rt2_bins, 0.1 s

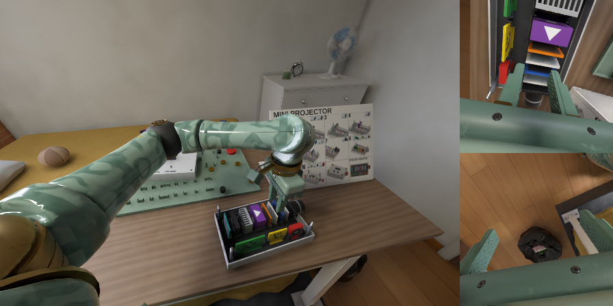R 401 -442 981, 0 0 -100, -56 83 0, 110. L 502 121 906, 1 -1 -100, 63 77 0, 33. Base. Head 36 35. Camera 184 51 1284, 66 47 -58, 58 -81 0

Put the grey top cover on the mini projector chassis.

0 128 128 128 128 128 128 0 127 151 129 128 128 126 179 128 128 128 128 128
